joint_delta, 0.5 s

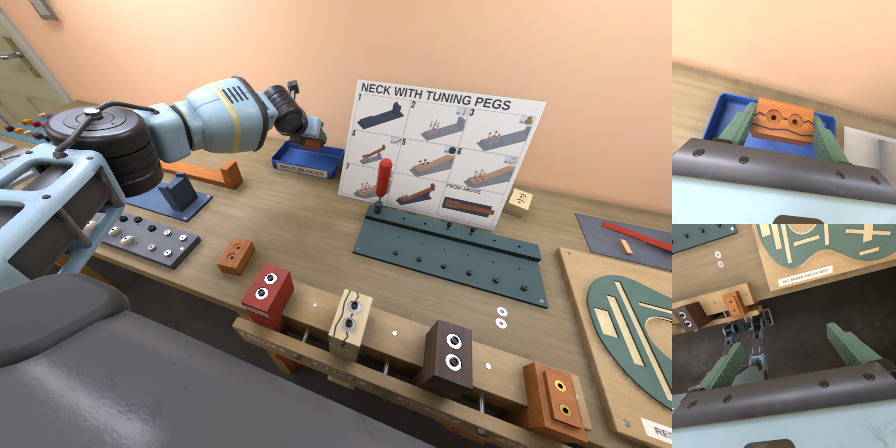R joints 40 115 23 126 132 -102 43, 291 -365 303, 0 0 -100, 0 -100 0, 110. L joints 116 33 -101 56 67 -41 -139, 802 330 77, 72 4 -69, 6 -100 0, 70. Torso joints 403. Base. Head 20 48. Camera 188 27 447, 63 23 -74, 34 -94 0

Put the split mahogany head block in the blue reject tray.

L448460504439483544501490 E500500
